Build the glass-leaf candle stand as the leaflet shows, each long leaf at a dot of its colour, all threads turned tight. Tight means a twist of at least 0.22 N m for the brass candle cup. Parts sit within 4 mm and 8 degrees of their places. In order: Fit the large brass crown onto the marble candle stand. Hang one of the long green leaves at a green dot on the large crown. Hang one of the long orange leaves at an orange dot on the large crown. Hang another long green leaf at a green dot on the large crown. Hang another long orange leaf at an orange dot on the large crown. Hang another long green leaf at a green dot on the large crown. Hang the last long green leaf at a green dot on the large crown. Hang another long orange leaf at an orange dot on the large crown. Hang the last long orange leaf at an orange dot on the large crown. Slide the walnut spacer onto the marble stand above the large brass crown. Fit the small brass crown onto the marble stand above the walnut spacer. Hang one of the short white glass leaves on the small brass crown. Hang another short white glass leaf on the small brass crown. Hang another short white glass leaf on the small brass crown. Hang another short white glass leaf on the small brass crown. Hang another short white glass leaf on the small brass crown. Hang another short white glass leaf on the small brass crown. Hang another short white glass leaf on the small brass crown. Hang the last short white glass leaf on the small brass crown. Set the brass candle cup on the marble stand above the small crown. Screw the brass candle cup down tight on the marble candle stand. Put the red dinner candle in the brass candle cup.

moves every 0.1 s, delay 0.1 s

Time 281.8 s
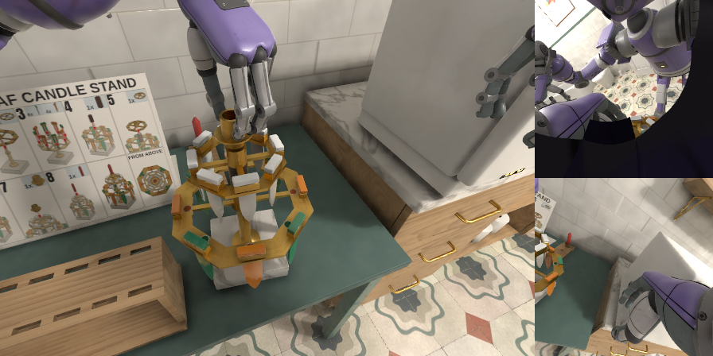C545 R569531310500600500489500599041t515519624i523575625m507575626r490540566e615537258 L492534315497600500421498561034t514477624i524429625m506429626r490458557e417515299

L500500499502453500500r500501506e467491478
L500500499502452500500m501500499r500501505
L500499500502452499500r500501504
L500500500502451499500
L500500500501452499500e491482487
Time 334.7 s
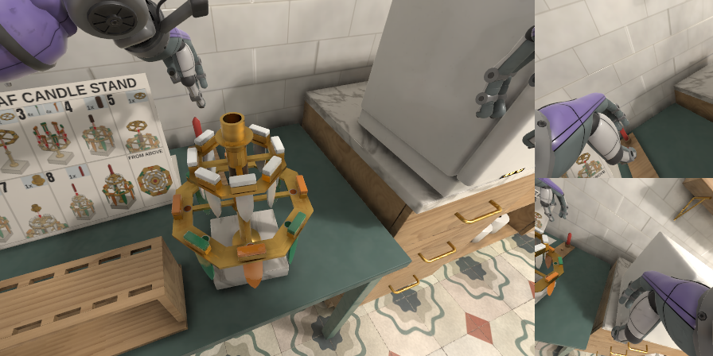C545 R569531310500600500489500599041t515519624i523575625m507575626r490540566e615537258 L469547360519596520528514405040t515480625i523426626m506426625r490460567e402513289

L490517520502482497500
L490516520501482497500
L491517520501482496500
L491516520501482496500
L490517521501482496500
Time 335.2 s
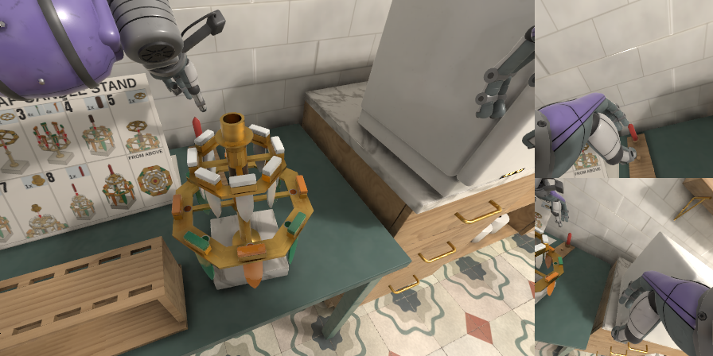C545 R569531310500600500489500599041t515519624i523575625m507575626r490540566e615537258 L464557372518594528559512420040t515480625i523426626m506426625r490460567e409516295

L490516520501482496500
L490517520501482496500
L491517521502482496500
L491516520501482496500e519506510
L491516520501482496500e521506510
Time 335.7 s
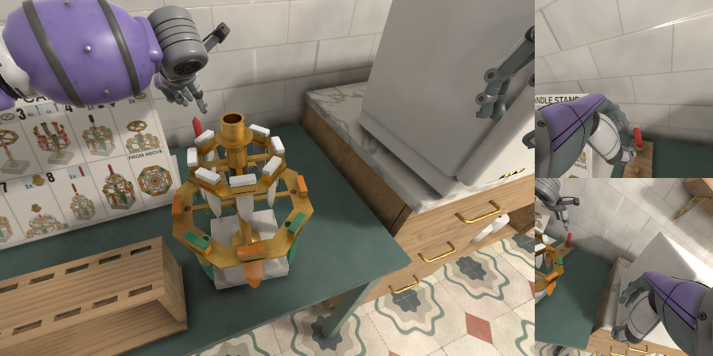C545 R569531310500600500489500599041t515519624i523575625m507575626r490540566e615537258 L458566384515592535583507445040t515480625i523426626m506426625r490460567e419521301

L491516520501482497500e525507511
L491517520501483497500
L491517519501483496500
L493517515501486497500
L495515511501490498500
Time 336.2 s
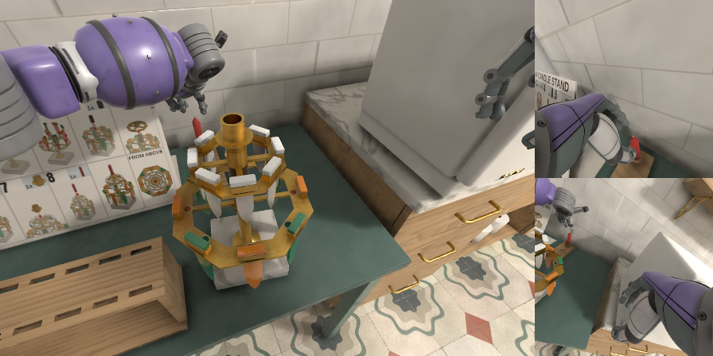C545 R569531310500600500489500599041t515519624i523575625m507575626r490540566e615537258 L453575394509591540597501475040t515480625i523426626m506426625r490460567e433526306

L497511507501494499500
L499507503
hold
L499501500
hold
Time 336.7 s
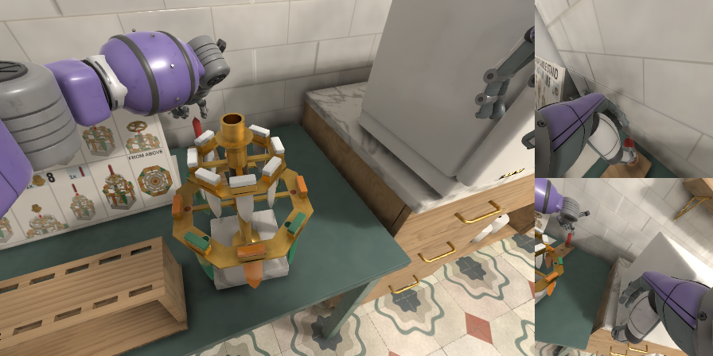C545 R569531310500600500489500599041t515519624i523575625m507575626r490540566e615537258 L452580397507591541598500482040t515480625i523426626m506426625r490460567e436529307

hold
L500503500
L500507500
L500513500
L500518501
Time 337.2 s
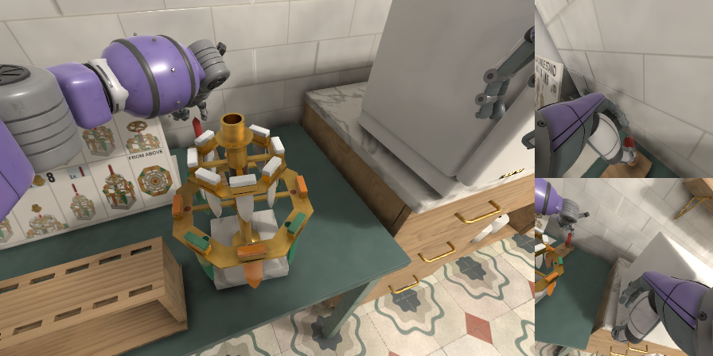C545 R569531310500600500489500599041t515519624i523575625m507575626r490540566e615537258 L452583397507591541598500482040t515480625i523426626m506426625r490460567e437530307

L500521501
L501520500
L501518500
L500514500
L499509500
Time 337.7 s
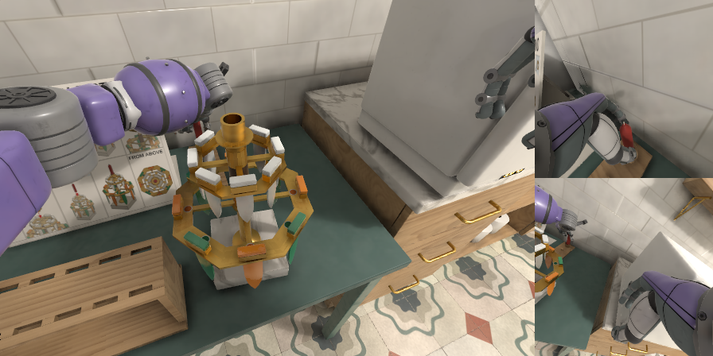C545 R569531310500600500489500599041t515519624i523575625m507575626r490540566e615537258 L452593397507591541598500482040t515480625i523426626m506426625r490460567e439536307

L500504500
hold
hold
L500501500
hold
Lt500497500i500503500m500503500
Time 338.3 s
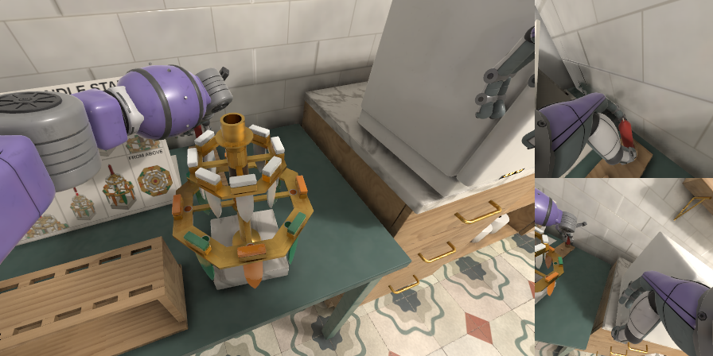C545 R569531310500600500489500599041t515519624i523575625m507575626r490540566e615537258 L452594397507591541598500482040t515480625i523426626m506426625r490460567e439536307

L499500500500499499500t500494500i500506500m500505500
L499501500
Lt500495500i500506500m500505500
Lt500495500i500506500m500505500
Li500506500m500505500
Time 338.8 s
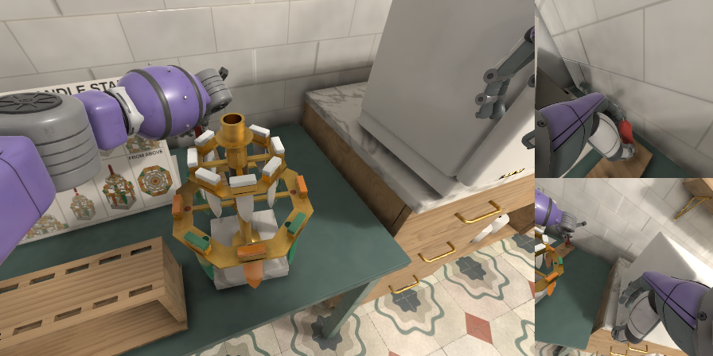C545 R569531310500600500489500599041t515519624i523575625m507575626r490540566e615537258 L451594397508591542599499483024t515473625i523435626m506434625r490460567e439537307

Lt500495500i500506500m500505500
Lt500495500i500506500m500505500
Lt499500500i500501500m500505500
Li500501499m500505500
Lt500497499i500503499m500501500
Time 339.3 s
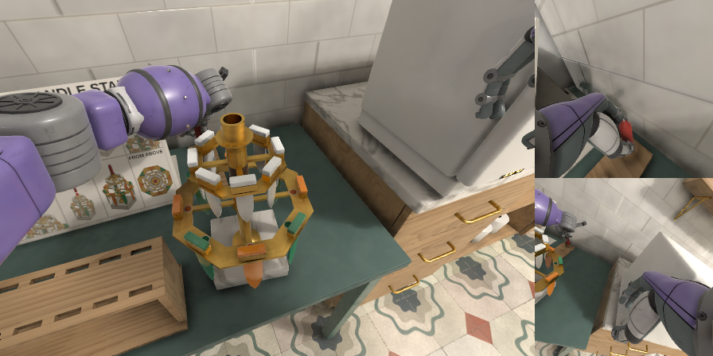C545 R569531310500600500489500599041t515519624i523575625m507575626r490540566e615537258 L452594397508591542599499483017t515472625i524439626m506441626r490460567e439537307

Lt501489498i499506499m500501499r500500499
Lt502484496i499508498m500504498r500500497
hold
Li498509497m500506497r500500497
L500498500r500500497
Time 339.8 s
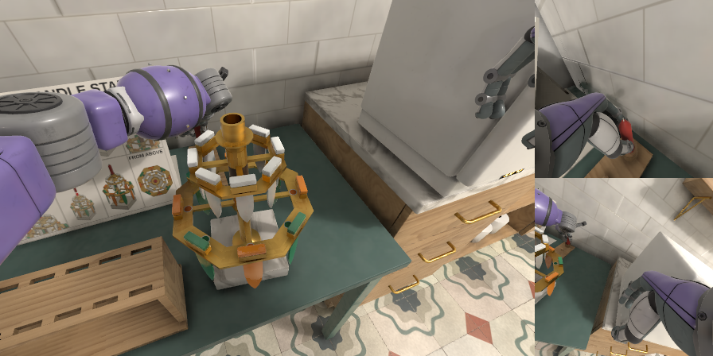C545 R569531310500600500489500599041t515519624i523575625m507575626r490540566e615537258 L451594397508591542599499483014t515469625i524440626m506440625r490460563e439537307

L500495499t501486496i498509497r500500497
L500486499r500500497
L501478498500502500500t502485495m499506497r500500497e490485499
L503469492500505500500i499510497m499507497e481479498
L506464485500508500500r500499498
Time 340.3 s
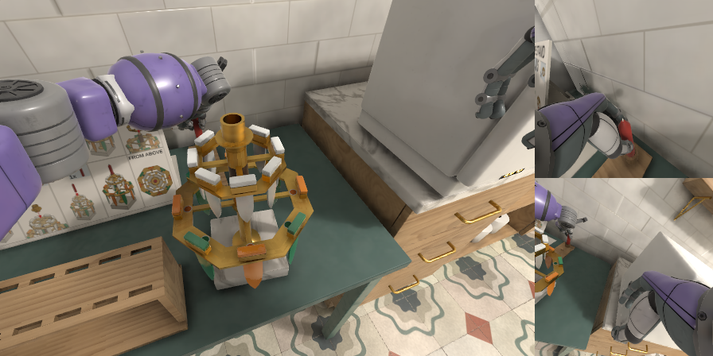C545 R569531310500600500489500599041t515519624i523575625m507575626r490540566e615537258 L452585395509591541598500480014t515469624i524440626m506440625r490460559e434531307

L510461478500512500500t503484495i498510497r500499498
L512462472500516500500t503482494i497511496m500508496
L514462468500518500500t503481494r500499499
L515462466499519500500e469479484
L515462467499519500500r500499499
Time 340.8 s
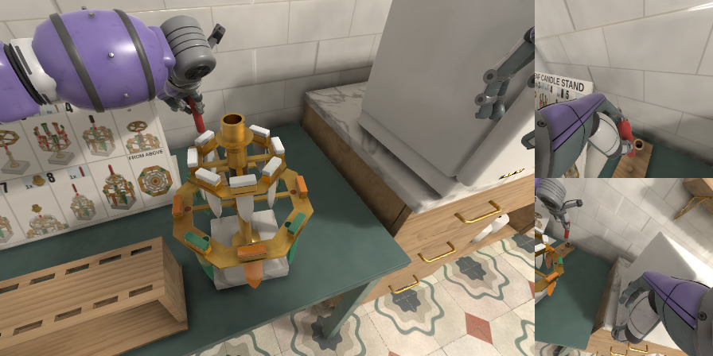C545 R569531310500600500489500599041t515519624i523575625m507575626r490540566e615537258 L459565380520590538588500453013t515469624i524440626m506441625r490458556e416521300

L515463467499519499500
L515463467499519499500
L515463468500519500500
L516462467500520500500e484485485
L515463467499519500500e487484486
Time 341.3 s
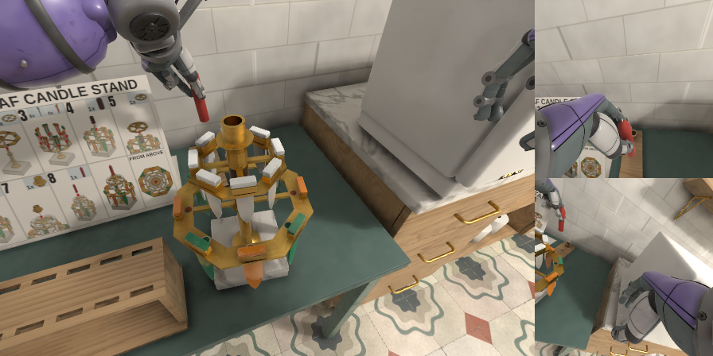C545 R570531310500600500489500599041t515519624i523575625m507575626r490540566e615537258 L468545362532590528566500425013t515469624i524440626m506441625r490458556e405513291

L515462467499519500500e489486487
L516461467500519500500e490487488
L516462468500519500500e493487490
L516463468499519500500e494488491
L516464467499520499500e496487491
